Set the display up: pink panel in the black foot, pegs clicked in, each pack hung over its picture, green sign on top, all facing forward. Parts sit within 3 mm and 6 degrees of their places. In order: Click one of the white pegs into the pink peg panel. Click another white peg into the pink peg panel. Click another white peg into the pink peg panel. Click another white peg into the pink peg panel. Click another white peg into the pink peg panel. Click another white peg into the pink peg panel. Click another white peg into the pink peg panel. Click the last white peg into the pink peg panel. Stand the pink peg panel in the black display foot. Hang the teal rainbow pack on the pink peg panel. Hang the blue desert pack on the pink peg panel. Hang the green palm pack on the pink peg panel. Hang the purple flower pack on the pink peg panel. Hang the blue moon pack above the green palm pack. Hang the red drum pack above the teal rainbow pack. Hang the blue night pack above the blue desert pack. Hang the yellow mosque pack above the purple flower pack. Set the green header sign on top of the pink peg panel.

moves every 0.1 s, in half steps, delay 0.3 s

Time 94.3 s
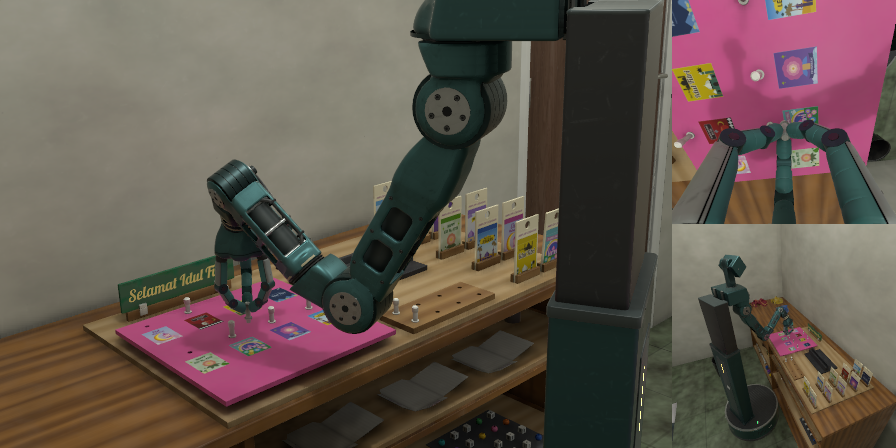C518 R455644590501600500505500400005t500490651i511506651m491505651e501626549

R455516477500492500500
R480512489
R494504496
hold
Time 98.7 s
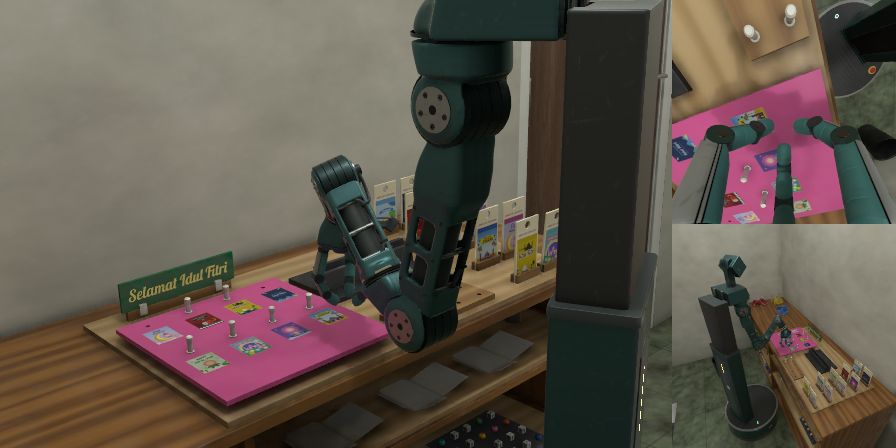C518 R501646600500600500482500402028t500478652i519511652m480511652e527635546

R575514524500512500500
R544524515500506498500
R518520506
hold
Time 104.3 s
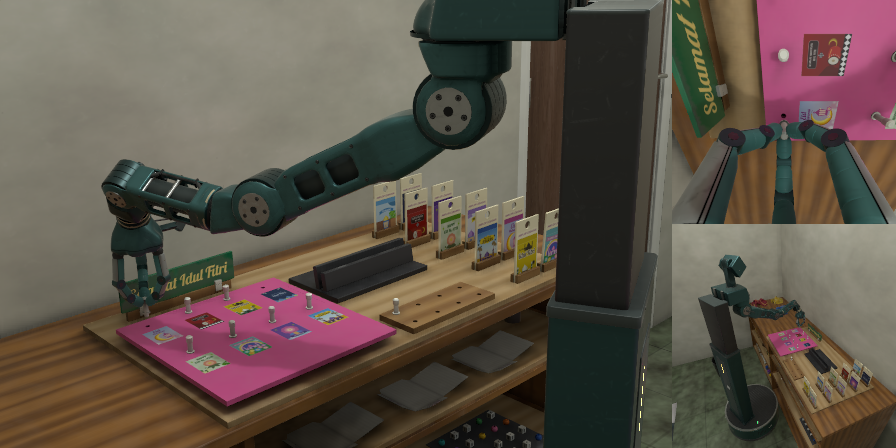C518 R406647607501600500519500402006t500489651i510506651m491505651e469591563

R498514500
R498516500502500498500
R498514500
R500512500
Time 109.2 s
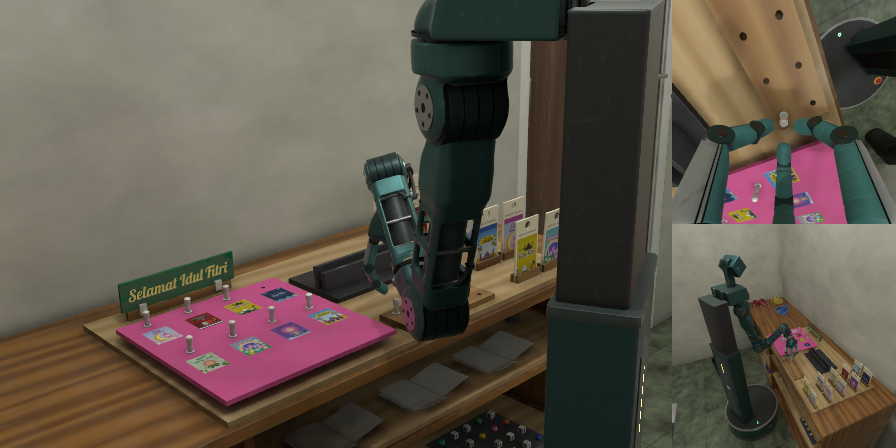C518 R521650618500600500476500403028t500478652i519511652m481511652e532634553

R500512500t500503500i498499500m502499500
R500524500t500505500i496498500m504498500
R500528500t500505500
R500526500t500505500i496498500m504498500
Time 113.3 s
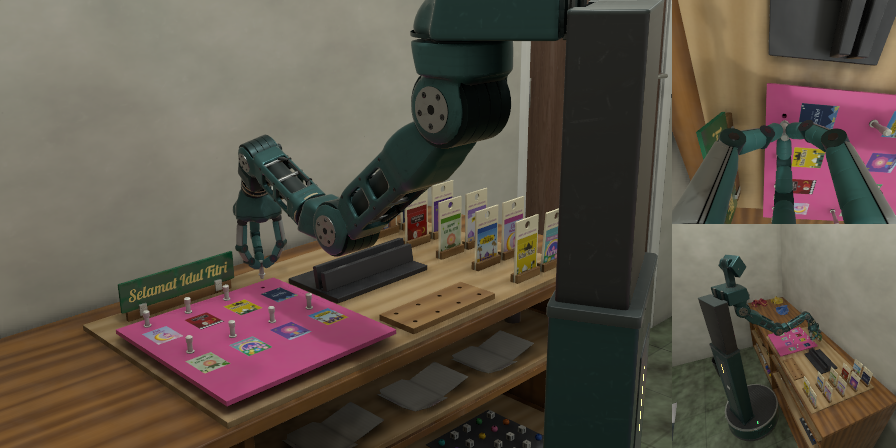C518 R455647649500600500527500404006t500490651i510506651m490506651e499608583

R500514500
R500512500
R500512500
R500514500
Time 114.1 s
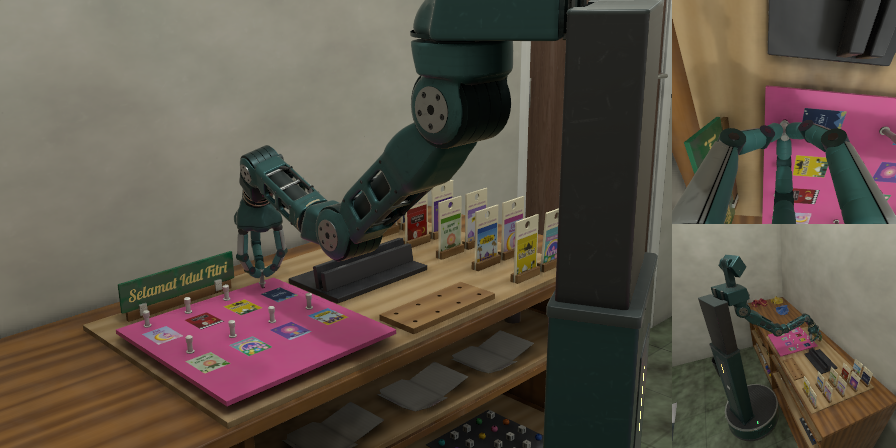C518 R455652650499600501527501404006t500490651i510506651m490506651e500610581

R500504498
R498498498
hold
hold
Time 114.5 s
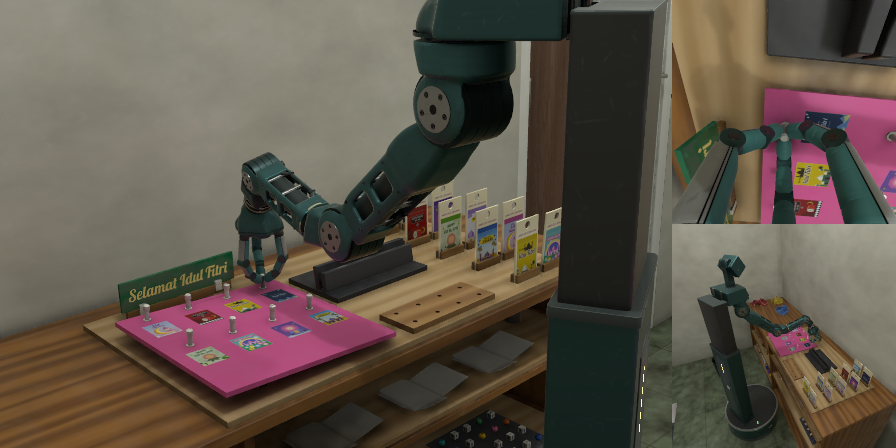C518 R456654650499600502527502404005t500490651i510506650m490506651e501610581

R500500500t500515491i480489486m520489486
R500498500t500505497i493496496m507496496
Rt500499500i501500500m499500500
R500498500t500499500
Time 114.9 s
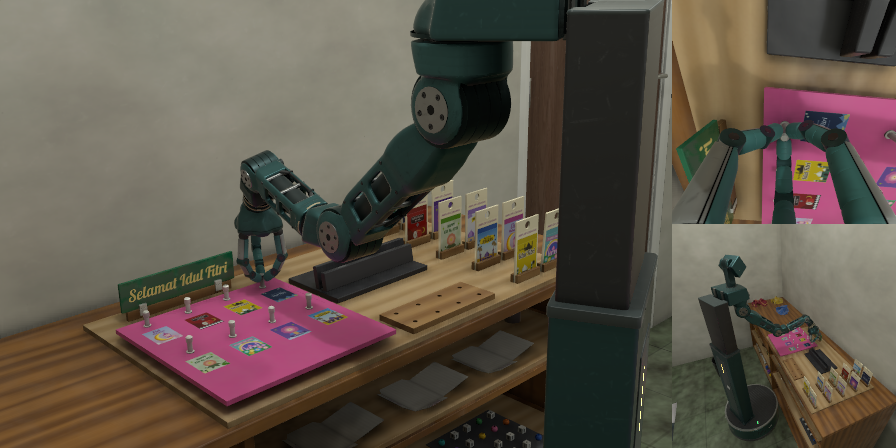C518 R455654650499600501527501404005t500490651i510506651m490506651e500610581

R500494500t500499500i501501500m499501500
R500486500t500498500i501501500m499501500
R492464494498496498500t500494500i505503500m495503500
R482448484496492496500t500491500i507504500m493504500
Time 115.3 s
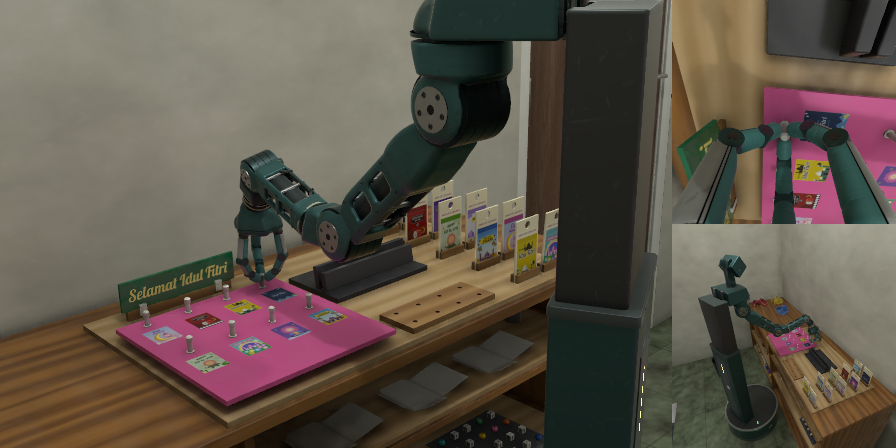C518 R455654650499600501527501404010t500488651i512507651m488507651e500610581

R461460467490486494500t500493501i506503501m494503501
R447486453484480492500t500496501i504502501
R439502446480476491500m498501501
R437504446480476491500t500499500
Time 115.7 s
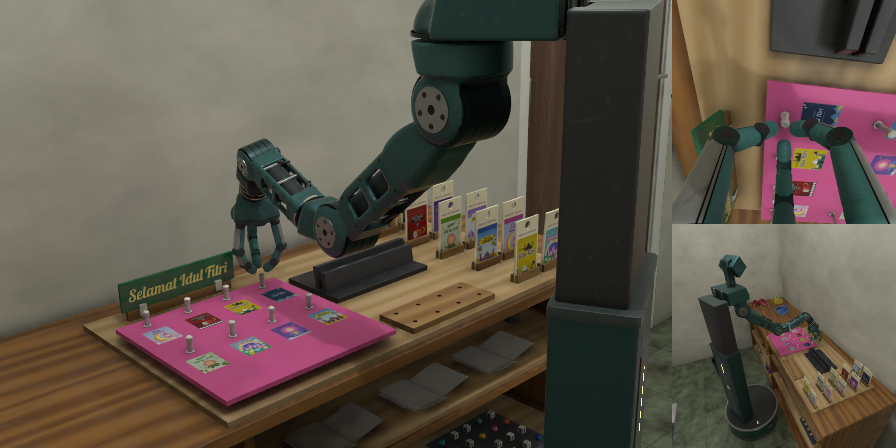C518 R454647648500600500530500405020t500482652i516509651m484509651e498608582

R439502448480478491500
R445502451482478492500
R455502461486482494500
R467500471490488496500
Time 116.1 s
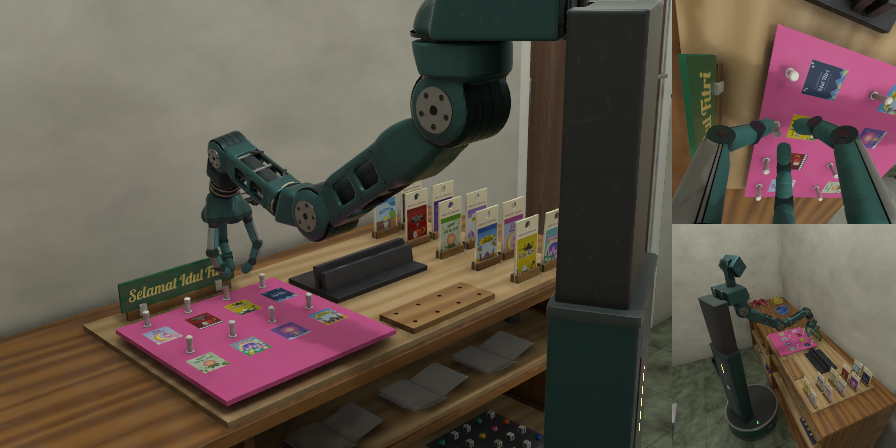C518 R441646637508599487544485412028t500478652i519511652m481511652e490600583

R482500484496494498500
hold
hold
hold
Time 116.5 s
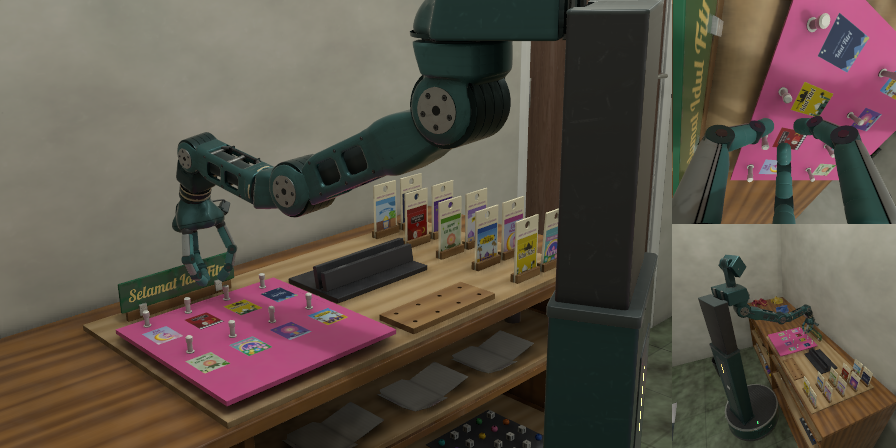C518 R432646628515596478554473420028t500477652i519511652m481511653e482590583

hold
Rt500486500i491495500m509495500
Rt500480501i492495501m508495501
Rt500479501i492495501m509495501
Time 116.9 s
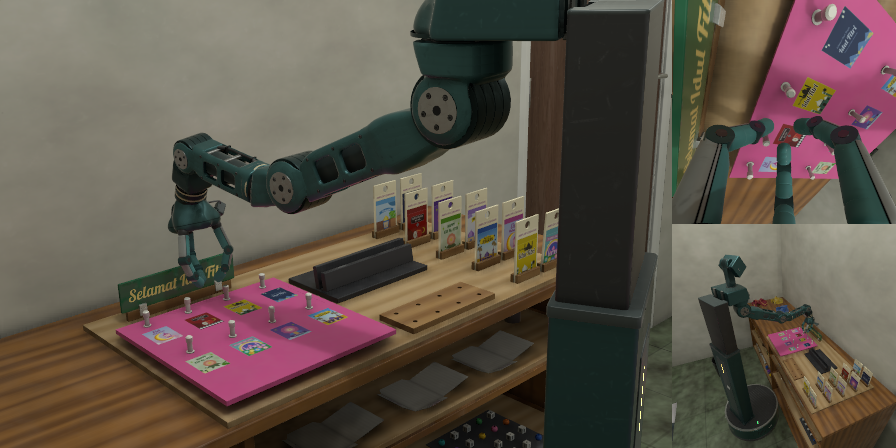C518 R431646628516596478555473421028t500477652i519511652m481511653e481589583

Rt500482500i493496500m507496499
hold
hold
hold
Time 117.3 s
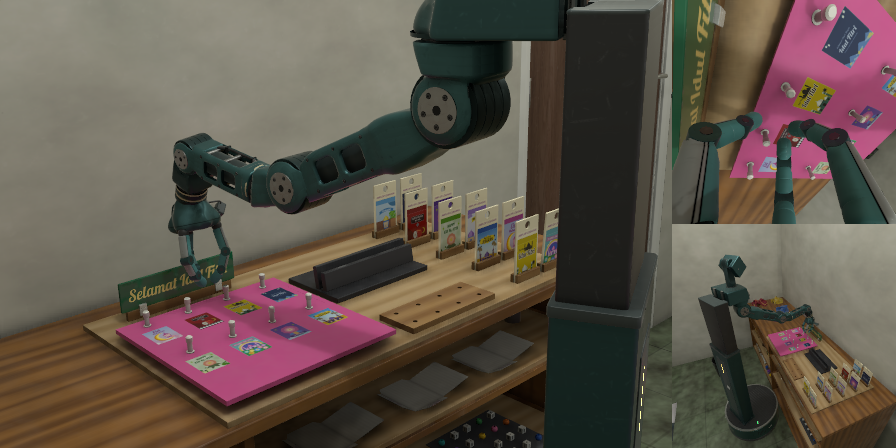C518 R431646628516596478555473421029t500462653i513507653m487508653e481589583

hold
hold
R500516500
R502534498
R504542498
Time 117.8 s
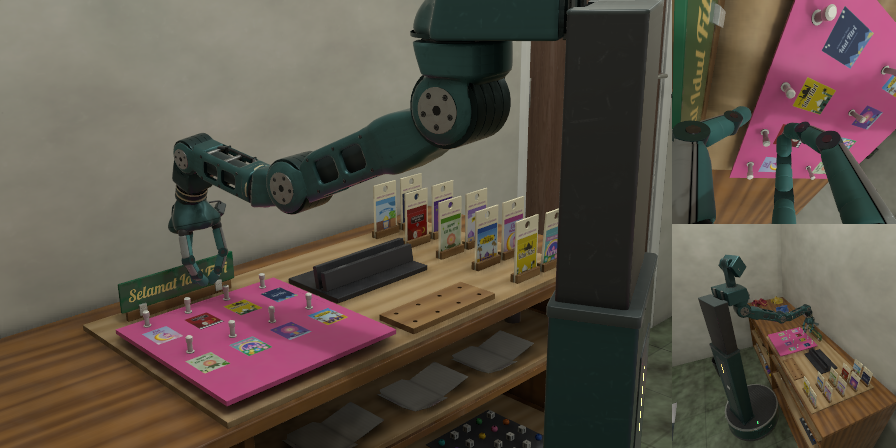C518 R431646628516596478555473421030t500448653i508504653m492505653e481589583

R504540496
R508532492498500498500
R514524482494500496500
R525510469490500494500
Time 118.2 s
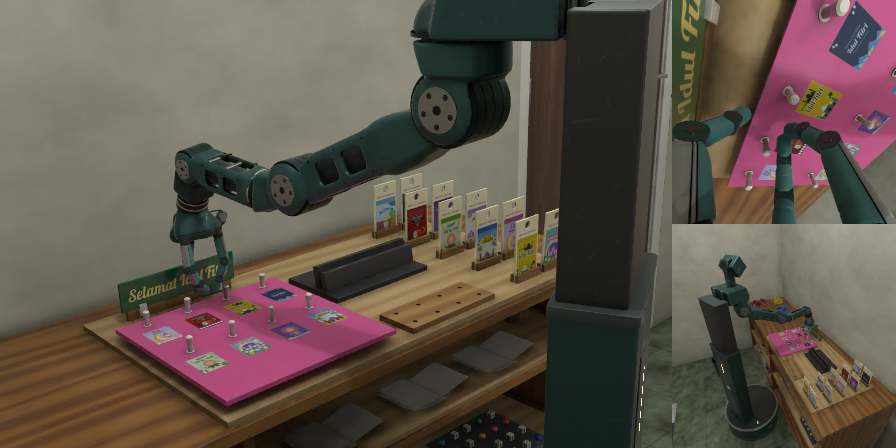C518 R431652628516596478555473421030t500448653i508504653m492505653e482590583

R539500457488500490500t500502500
R549498449484500488500t500509500
R549498445482500486500t500513500
R549496445482500486500
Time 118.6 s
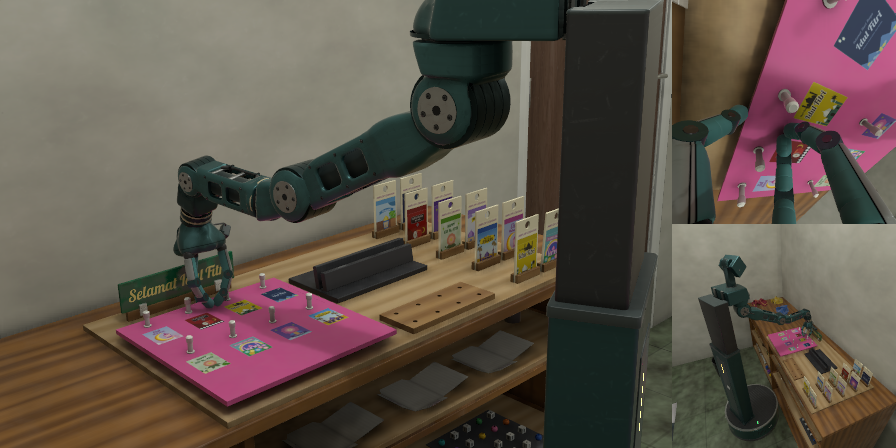C518 R434656624517595474554469422034t500443653i508504653m492505653e483594581

R547494447482500486500t500513499
R539494457484500488500
R529496467486500488500
R516498484488500490500t500503499
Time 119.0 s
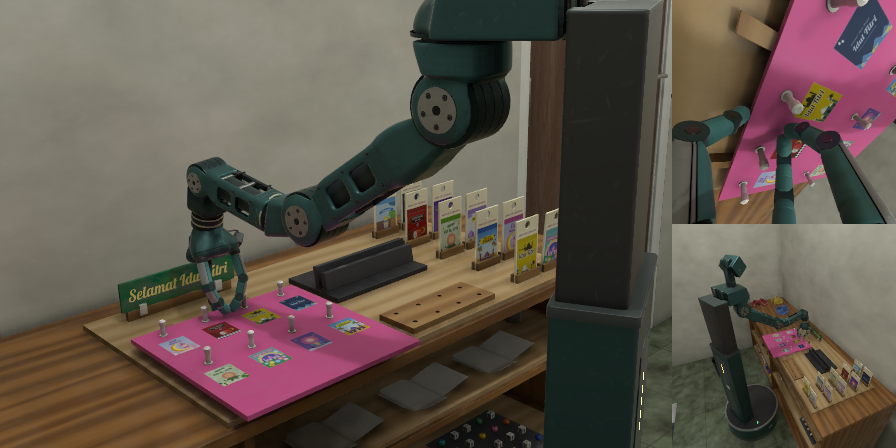C518 R443655614525590464551457426030t500448653i508504653m492505653e487603578

R502498496490500492500t500497499
R496498504490500494500t500491500
R494500504490500494500t500488500
R494500504492500494500t500495501
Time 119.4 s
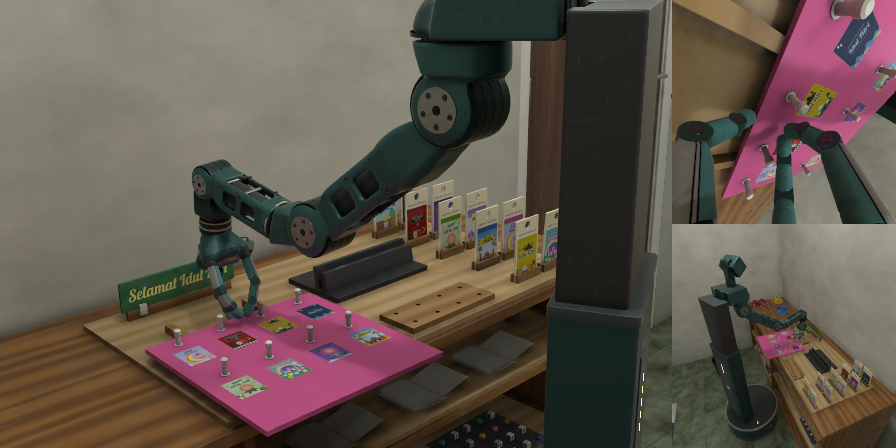C518 R450655606531584455548446431026t500454652i508504653m492505653e489605576

R496500502492500494500t500501501
R500504500494500494500
R502506498494500494500t500503500
R504504494494500496500
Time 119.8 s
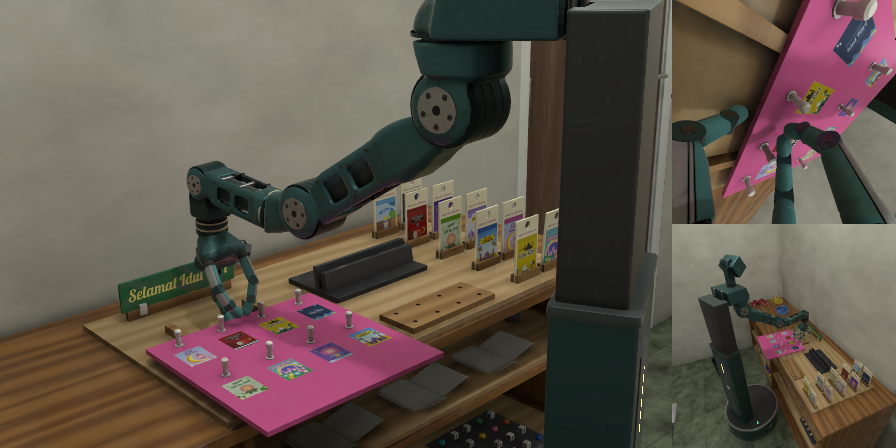C518 R449654607535579449545438435033t500444652i508504653m492505653e486598580

R508502488492500496500
R514498484494500496500
R517494480494500496500
R519492475494500496500
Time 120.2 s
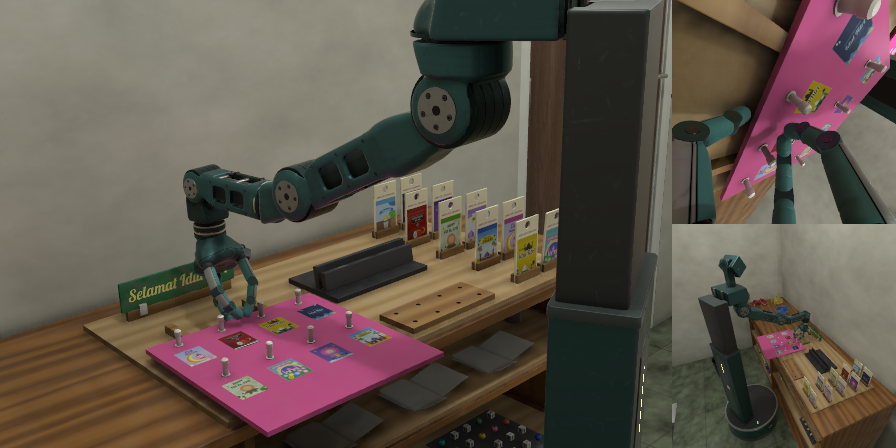C518 R449655606538575446543434438030t500447653i508504653m492505653e483593583

R517490476496500496500t500503500
R512492484t500504500
Rt500505500
hold
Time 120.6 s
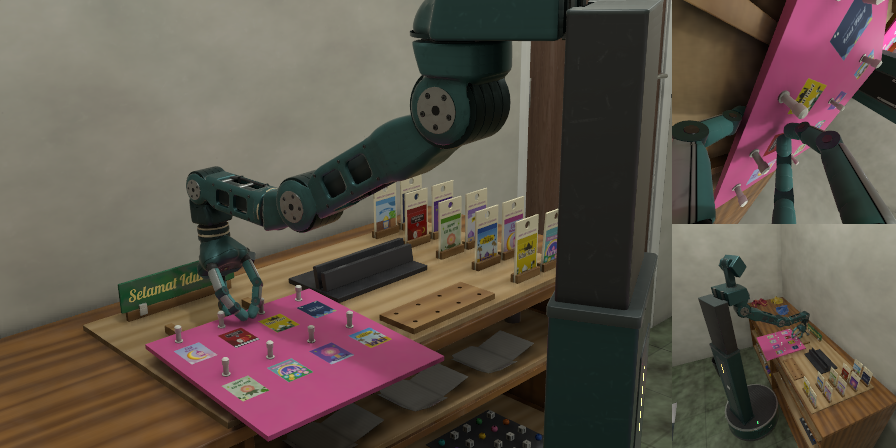C518 R452654602540571442541430442031t500447652i508504653m492505653e485597581

hold
R498492504498502498500t500500499
R494486504494502496500t500497500
R494482504494502496500t500494500
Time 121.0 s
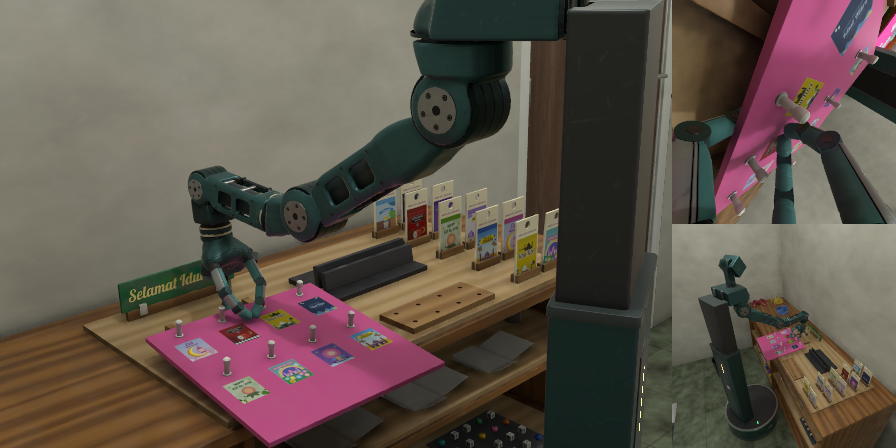C518 R454653600541570442540429442029t500450653i508504653m492505653e486600579

R496486504496502498500t500494500
R496490502498502498500
R498496500t500500499
Rt500505500
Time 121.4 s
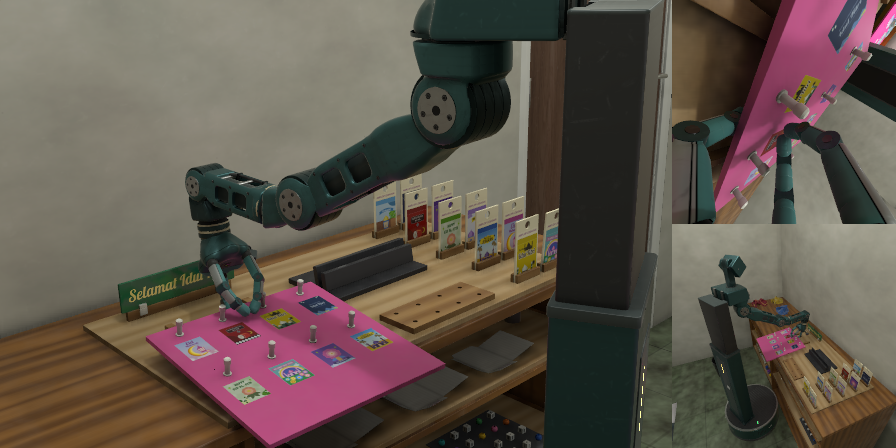C518 R453651601542567439538426444030t500447652i508504653m492505653e484595582

Rt500509501
Rt500511501
Rt500527500
Rt500525503
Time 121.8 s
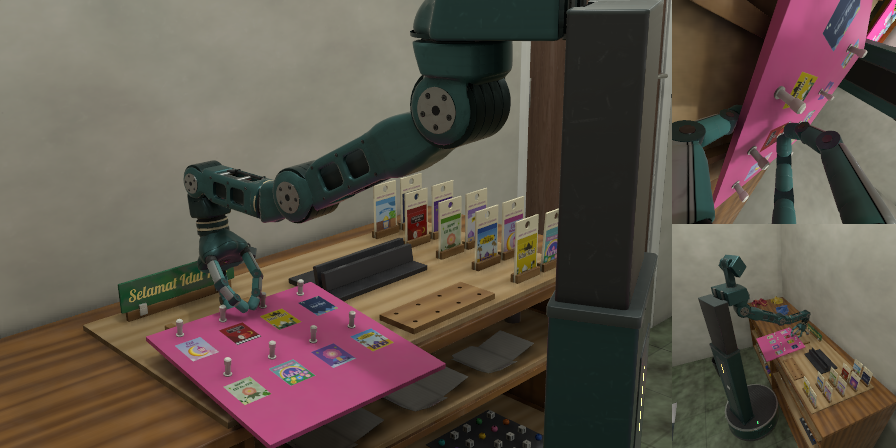C518 R453650601542566438536425445032t500445652i508504653m492505653e484593583

Rt500536492
Rt500539483
Rt500541474
Rt500540471i499500499m503499500
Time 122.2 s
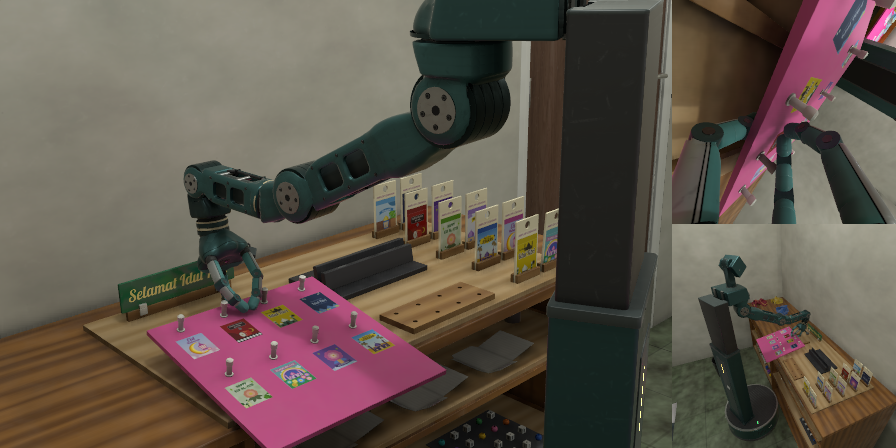C518 R453650601542566438537425445016t500469654i508504653m492505653e484593583

Rt500541468m504498500
Ri498499498m505497499
Ri497498498m507496499
Ri496498498m509495498
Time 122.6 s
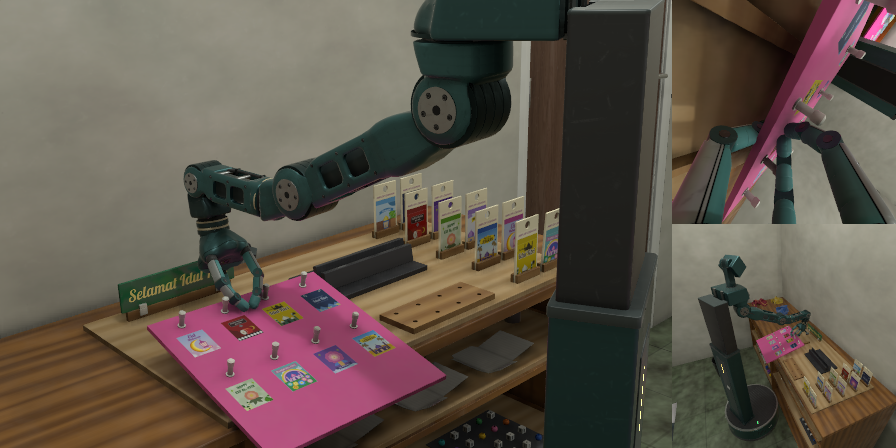C518 R453649601542565437536424446010t500480652i508505653m491505653e483592583

hold
hold
Rt500507497i496498500m505497499
Rt500503499i495497497m507496496
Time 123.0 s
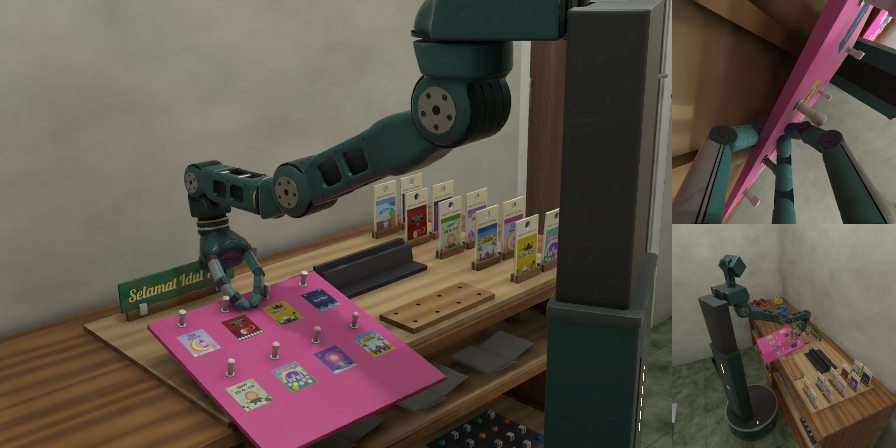C518 R453649601543564436536423447010t500480652i508505652m491505653e483591584

Rt500522488i473485478m529483476
Rt500539474i459477453m543475451
Rt500546464i457475440m546474437
Rt500545464i458476442
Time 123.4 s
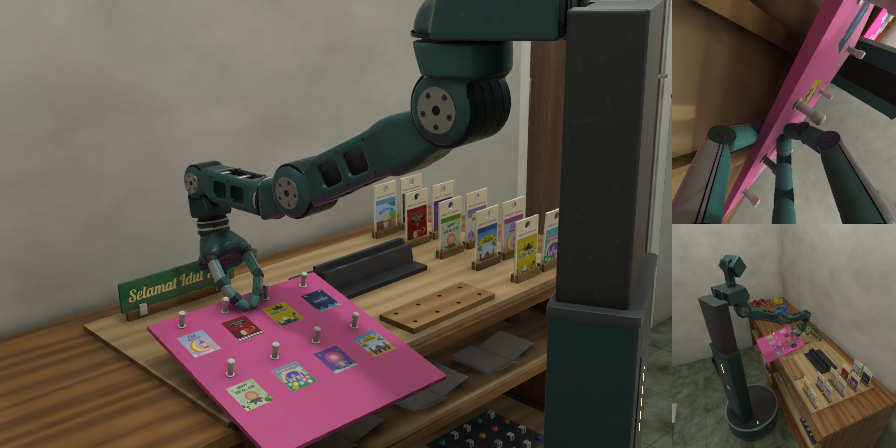C518 R453649601542564436536424447009t500478653i507504652m492504653e483592584

R496500506
R496494504i458476443m544474439
R498484502508500506500
R500476500
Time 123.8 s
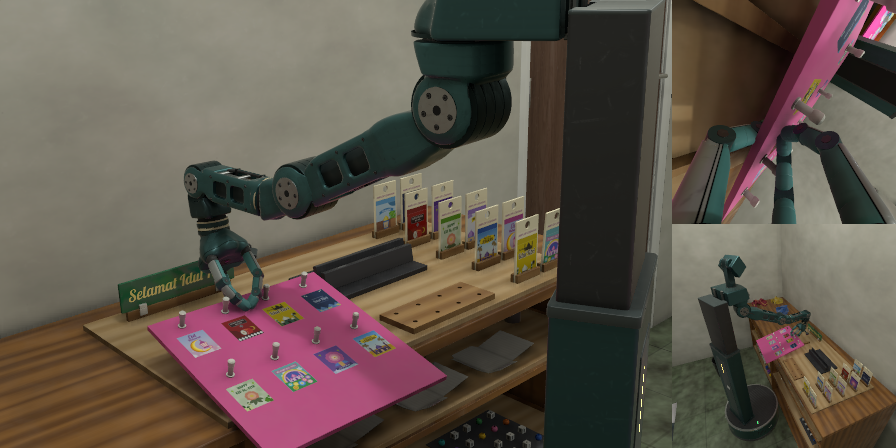C518 R453649600543564436535423447005t500479652i504502650m494503651e483592583

R502472500508500506500
R502474500t500543466
R500478500506500504500
hold
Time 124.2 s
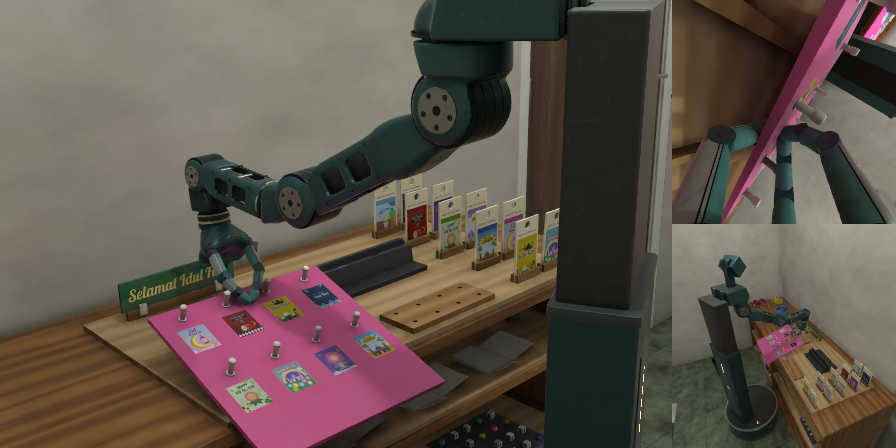C518 R454646600542565437536424446004t500480652i504502650m495503651e485595582

hold
hold
R496496504
R496488504e502496498
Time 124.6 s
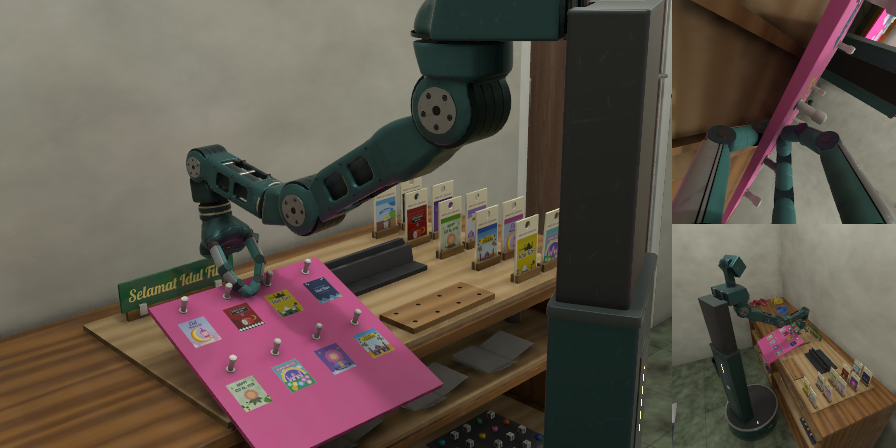C518 R455642599541567438537426445004t500480651i504502650m495503651e486598581

R496478504e502484498
R496466504e502472498
R496456504e502464498
R496448504e500460500
R496450506t500541468e500458500
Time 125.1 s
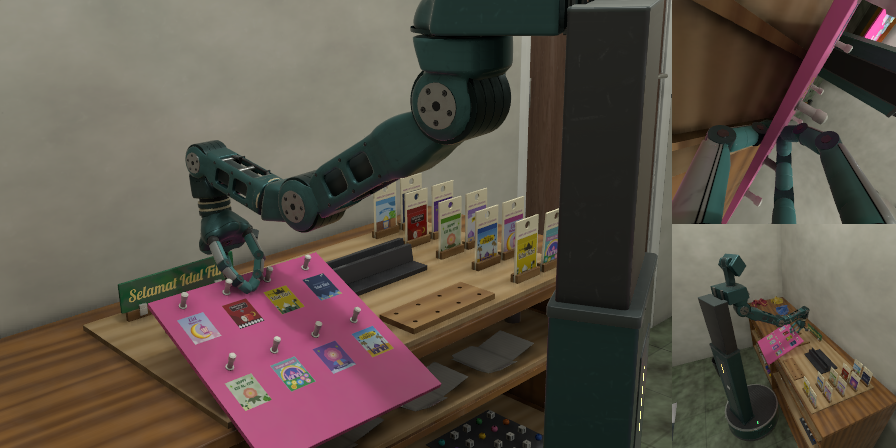C518 R455640599541567438537426445004t500481651i504502650m495503651e486596581

R496452506e500458500
R496454506t500540469e500458500
R494456506e500458500
R496458506e500460500
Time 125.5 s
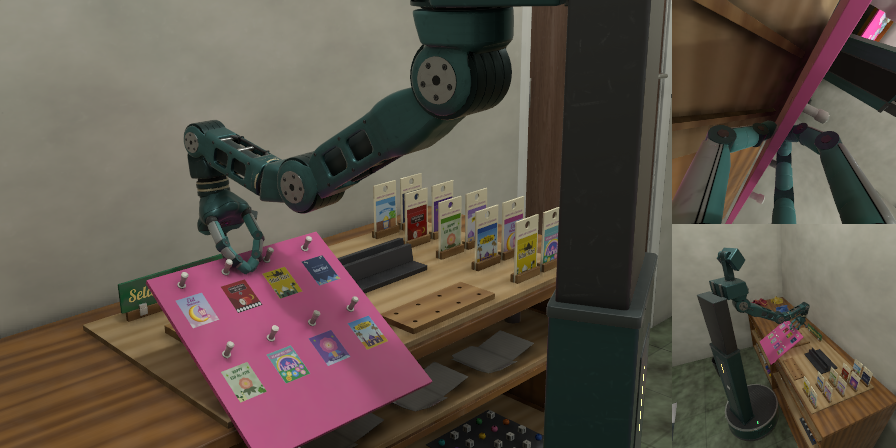C518 R455629599541567438537426444002t500482650i504502650m495503651e486588581

R496456504t500539470e500460500
R496456504e500458500
R496456504e500458500
R498458504e500458500
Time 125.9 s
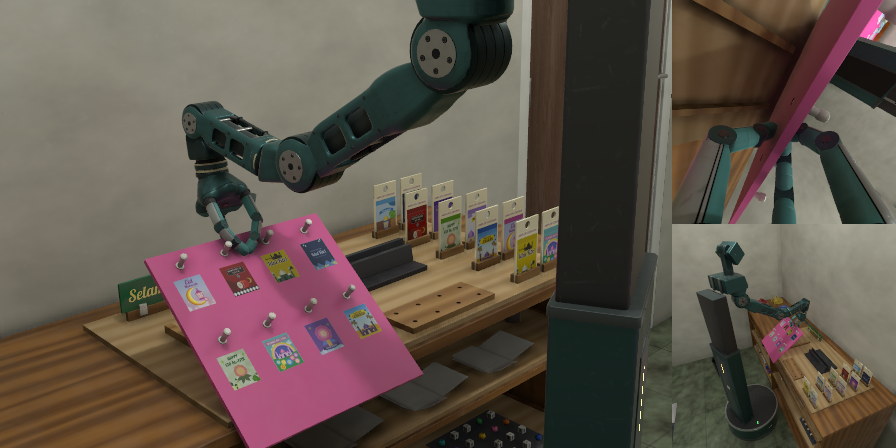C518 R455621599541567439537426444002t500483649i504502650m495503651e486580581

R498456502e500458500
R498454502e498456502
R498452502t500538471e498456502
R498454502e498456502
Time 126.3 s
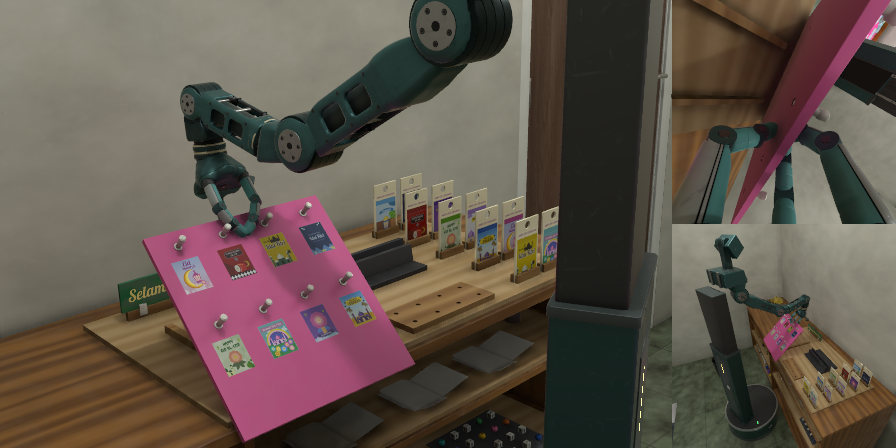C518 R455613599541568439538426444001t500484649i504502650m495503651e486572580

R498452504e498454502
R498452502e498454502
R500454502e498456502
R500460500e500458502
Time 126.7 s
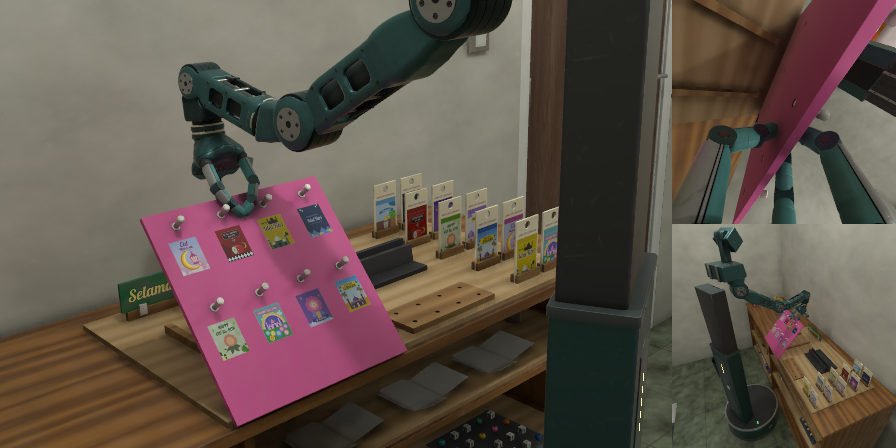C518 R454604599541568439538427443001t500484649i504502650m495503651e486563580

R500464500e500458500
R500472500t500537472e500460500
R502482500e500474500
hold
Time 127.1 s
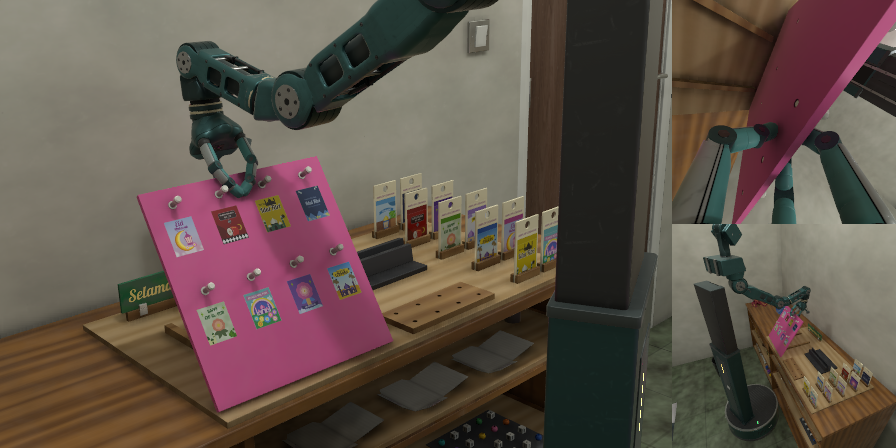C518 R454595600540569439538427443001t500485648i504502650m495503651e486555580

Rt500537473i458476442
R500496500
hold
hold
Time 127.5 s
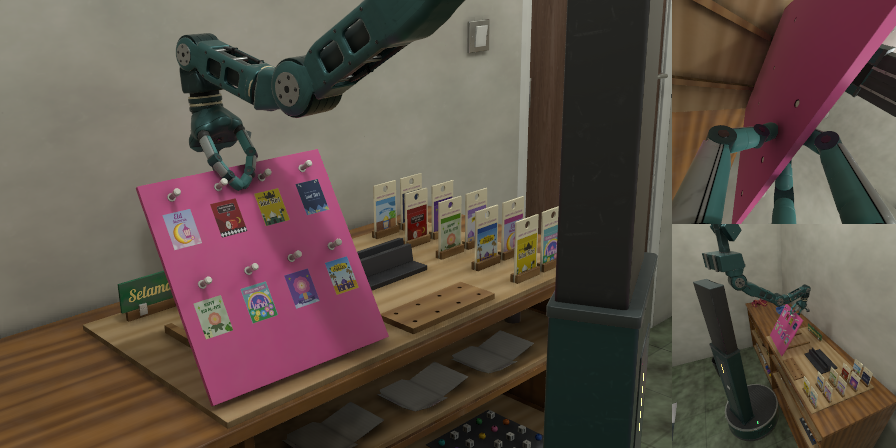C518 R454593600540569440538427443001t500485648i504502650m495503651e486550580

R488484490500498500500
R476472483502494504500
R461460475506490510500
R453454469506488512500t500536474i458476441m544475438
R443448463508488514500
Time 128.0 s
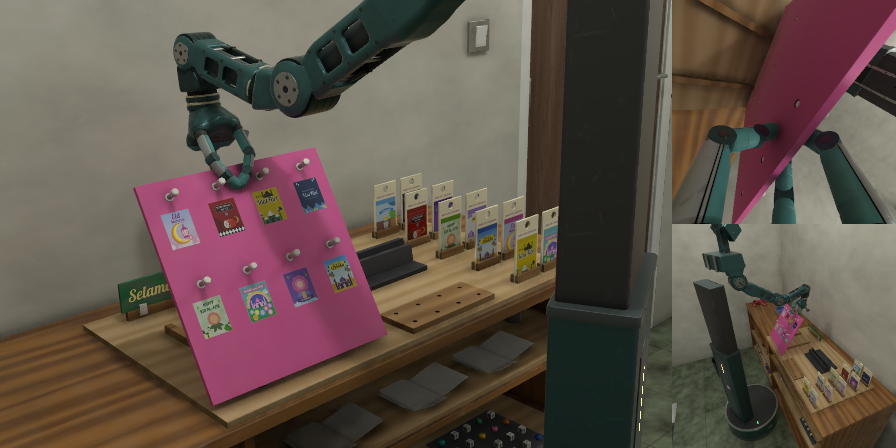C518 R453592599540569440539428443001t500485648i504502650m495503651e485550580

R441446462508486516500
R439448460510486516500
R437452460510484516500
R437452458510484518500
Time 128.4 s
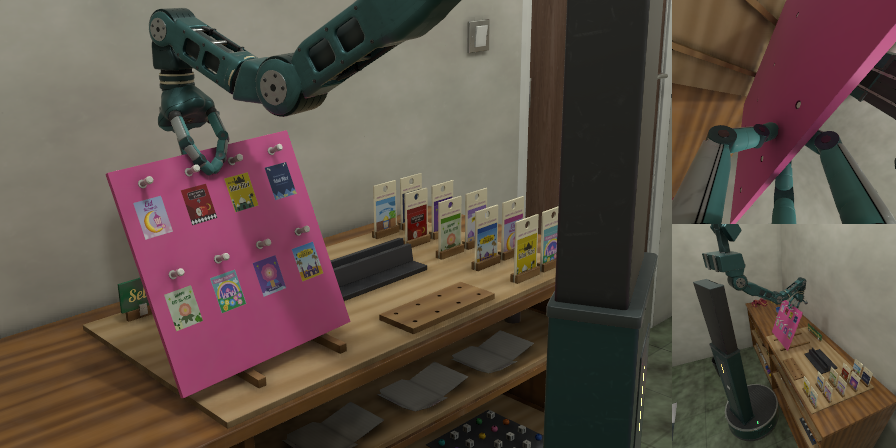C518 R441583592538577449552437442001t500485648i504502650m495503651e480548575

R437454458510484518500
R435456458510484518500t500535475i458476440m544475437
R435456458510484518500
R435456458510484518500
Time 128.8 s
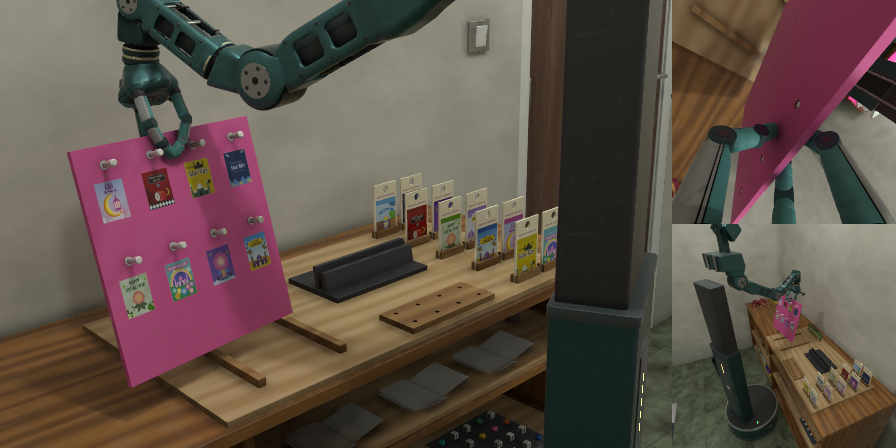C518 R428574584533586461566450444001t500485648i504502650m495503651e474544569

R437456460510484518500i458476439m544475439
R443458463510486516500
R453464467508488514500
R463472473506490512500t500536474i458476443
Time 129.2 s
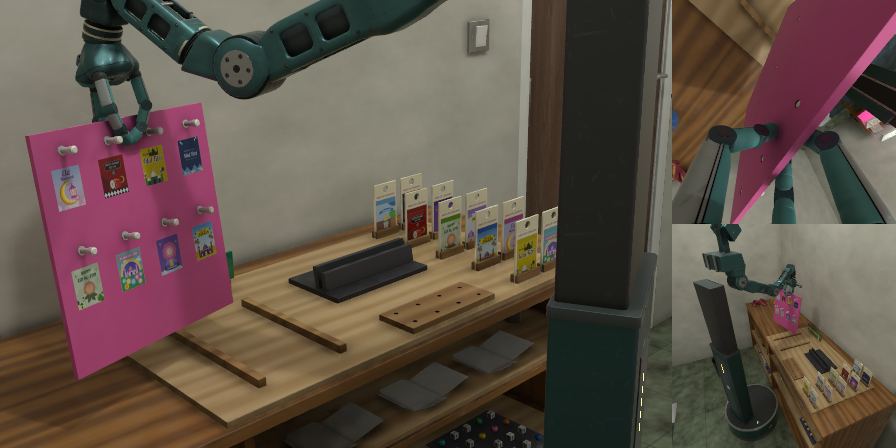C518 R413566576525593472578464449001t500485648i504502650m495503651e467539562

R473478481506494510500
R486484492
R496490498500498502500
hold
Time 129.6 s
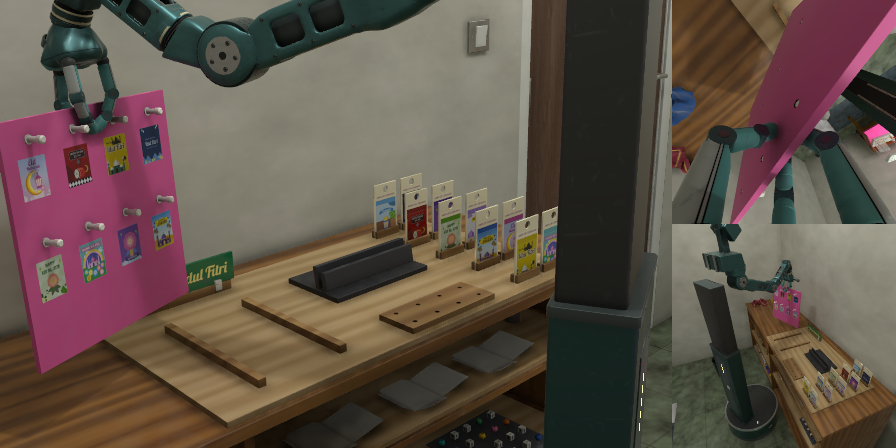C518 R403560569518596480585475454001t500484648i504502650m495503651e462533556

R504496502500500502500
hold
hold
hold
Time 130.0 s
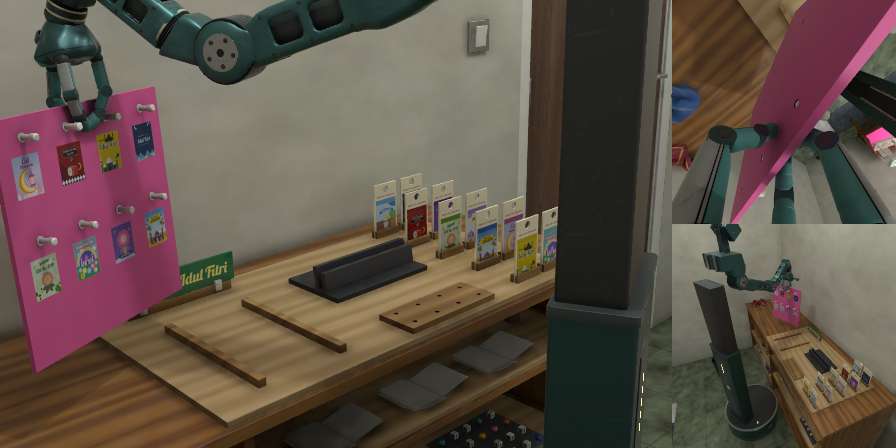C518 R401559569517597481586476455001t500484648i504502650m495503651e462532555

hold
hold
R504492500
hold
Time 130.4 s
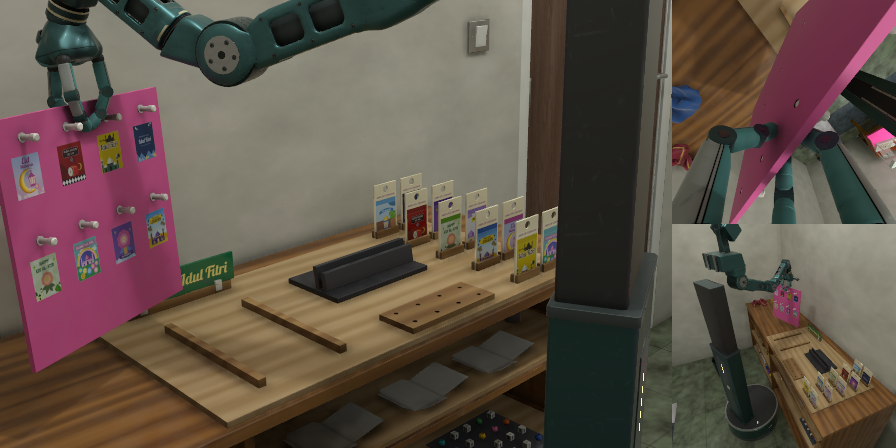C518 R402559569516597481586477455001t500484649i504502650m495503651e462533555

hold
hold
hold
B500500505
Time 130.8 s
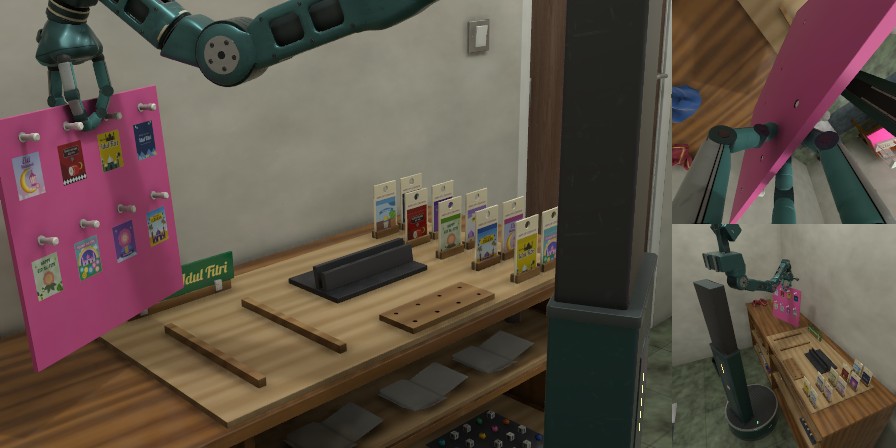C518 R402559569516597481586477455001t500484649i504502650m495503651e462533555

B500500513
B500500523
R502494496 B500500532
R502494494 B500500540
